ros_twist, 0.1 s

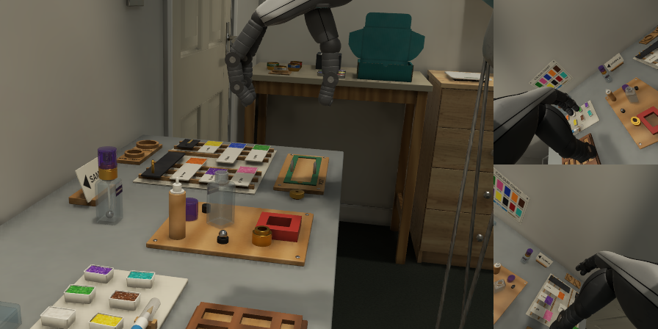R 469 -21 361, 0 0 -100, 100 0 0, 96, tips 15 -12 123, 21 106 124, 4 106 125. L 362 256 233, -1 0 -100, -95 -31 1, 69, tips 15 -4 124, 24 -87 125, 6 -90 125. Camera 223 833 332, 29 -91 -29, -95 -31 4

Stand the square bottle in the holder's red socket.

right_twist: {linear: {x: 0.000, y: 0.000, z: 0.000}, angular: {x: 0.00, y: 0.00, z: 0.00}}
right_gripper: {position: 0.096}
right_thumb: {thumb_x: 0.000, thumb_y: 0.000, thumb_z: 0.000}
right_index: {index_x: 0.000, index_y: 0.000, index_z: 0.000}
right_middle: {middle_x: 0.000, middle_y: 0.000, middle_z: 0.000}
left_twist: {linear: {x: 0.146, y: -0.160, z: -0.134}, angular: {x: -0.02, y: 0.02, z: 1.06}}
left_gripper: {position: 0.057}
left_thumb: {thumb_x: -0.001, thumb_y: 0.023, thumb_z: -0.001}
left_index: {index_x: 0.000, index_y: 0.043, index_z: -0.002}
left_middle: {middle_x: 0.000, middle_y: -0.032, middle_z: 0.000}
